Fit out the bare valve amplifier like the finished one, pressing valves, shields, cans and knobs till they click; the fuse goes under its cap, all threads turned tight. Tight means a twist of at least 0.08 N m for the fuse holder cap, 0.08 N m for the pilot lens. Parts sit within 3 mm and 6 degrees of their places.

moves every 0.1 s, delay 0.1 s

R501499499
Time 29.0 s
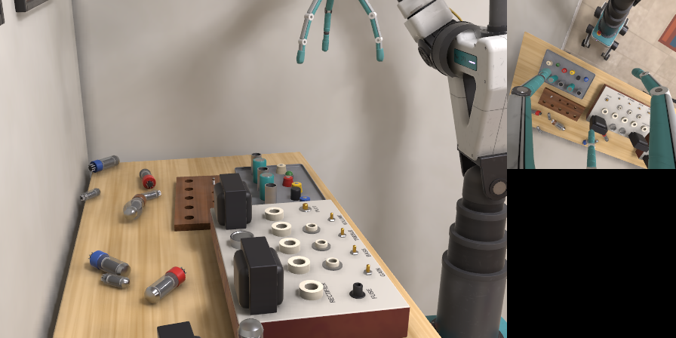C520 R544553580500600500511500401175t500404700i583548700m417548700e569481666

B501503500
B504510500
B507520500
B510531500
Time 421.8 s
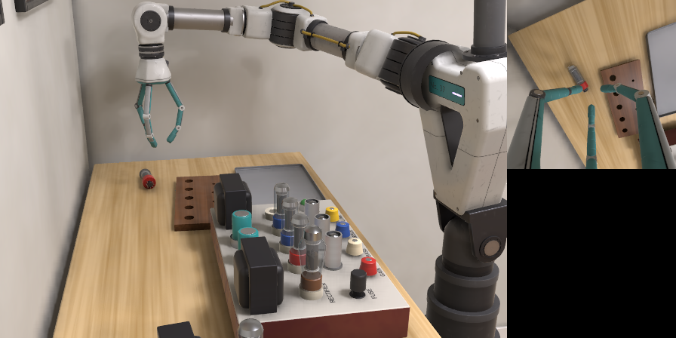C520 R440612616502600499571498430042t500473700i524513700m476514700e524545645

R481535530501532501500
R490527517501522501500
R497515506501512501500
hold
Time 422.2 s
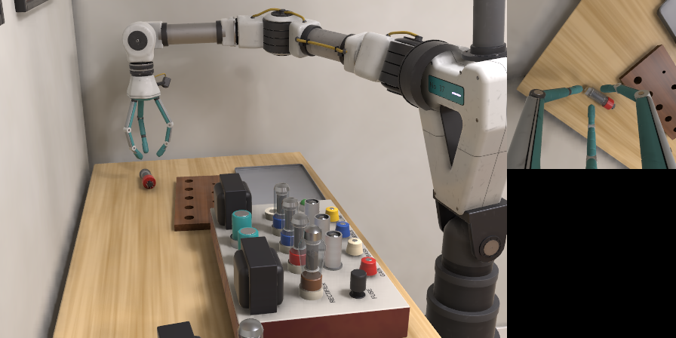C520 R432624629501600499537499407042t500473700i524513700m476514700e520549642

hold
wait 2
R502498499
hold
R502497499
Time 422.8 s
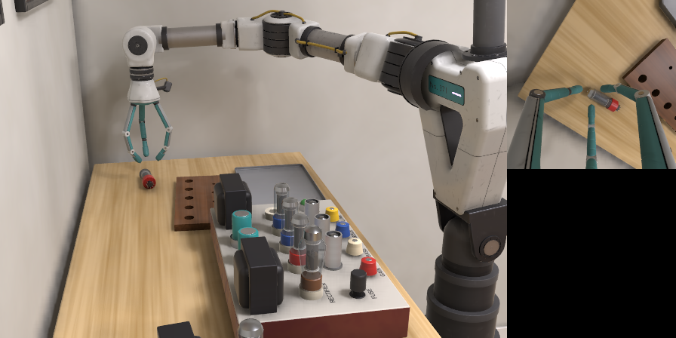C520 R431626629501600499532499405042t500473700i524513700m476514700e520549642

hold
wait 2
R499501498
R495505496
R493512495500500501500
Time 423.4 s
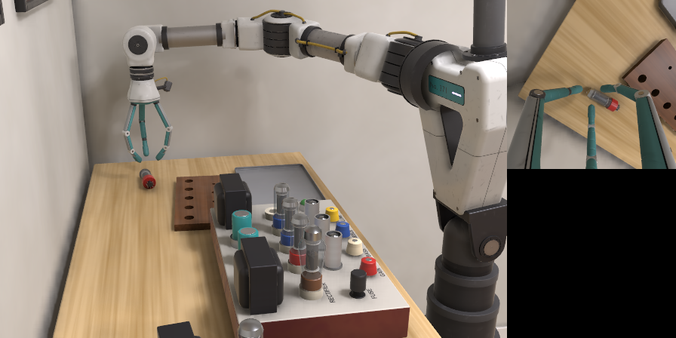C520 R431626629500600499532499405042t500473700i524513700m476514700e520549642

R493518495
R497521497
R500519498
R501515499
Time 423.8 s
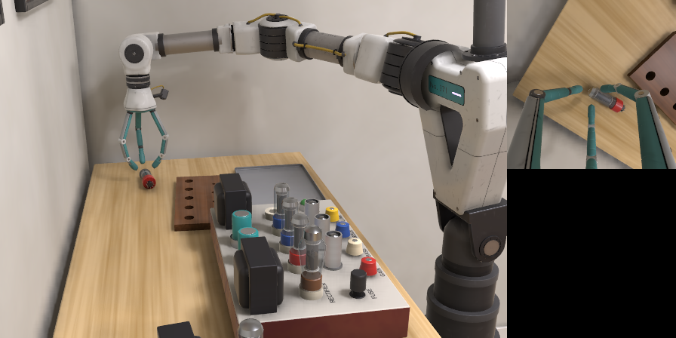C520 R429632628500600499532499405042t500473700i524513700m476514700e518551640

R501509499
R501504499
hold
R502499499
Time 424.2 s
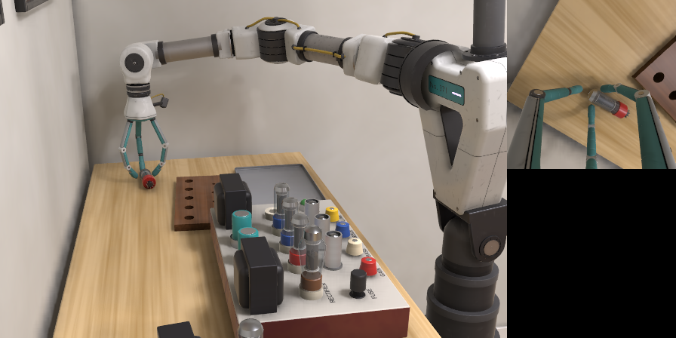C520 R428636628500600499532499405042t500473700i524513700m476514700e517553640

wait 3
Ri498499501m502499501
hold
hold
Ri498499501m502499501
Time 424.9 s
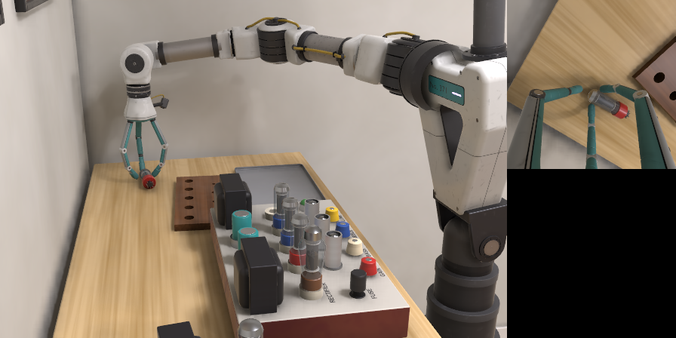C520 R428637628500600499532500405040t500473700i522513700m477513700e518553640

hold
Ri498499501m502499501
Ri497499500m503499500
Ri497498500m503498500
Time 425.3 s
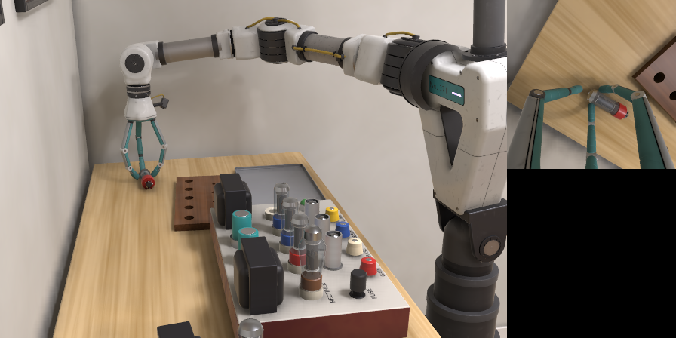C520 R428637628500600499532500405038t500473700i521512702m479512702e518553640

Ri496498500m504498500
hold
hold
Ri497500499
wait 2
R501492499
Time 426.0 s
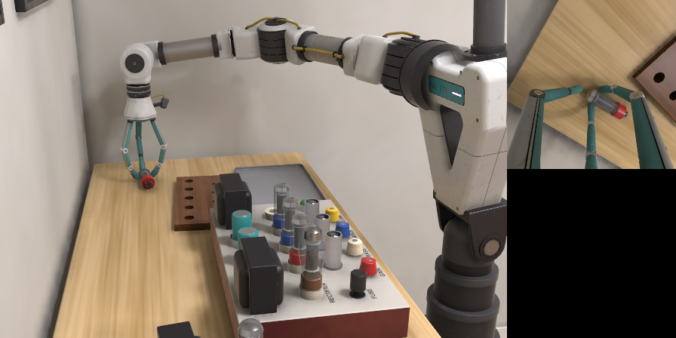C520 R428637628500600499532499405036t500473700i520510702m480511702e518553640

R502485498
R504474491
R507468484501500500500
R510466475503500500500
